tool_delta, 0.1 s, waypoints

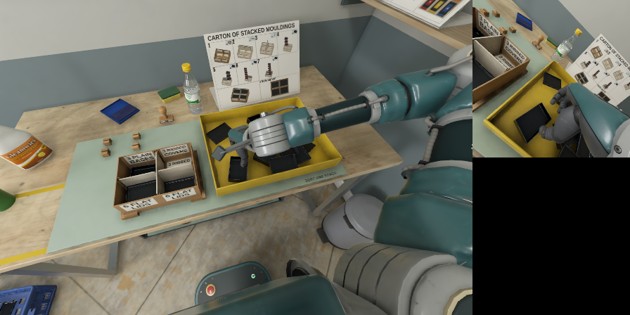R 5 464 328, -1 100 1, -42 -1 91, 34, tips 15 14 125, 15 80 125, 6 44 74, -10 40 66, -21 39 60. Base. Camera 578, 0 82 57, 100 0 0

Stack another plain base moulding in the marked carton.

R498501509500499505499t500500500i500500500m500500500r500500500l500500500 B500500500
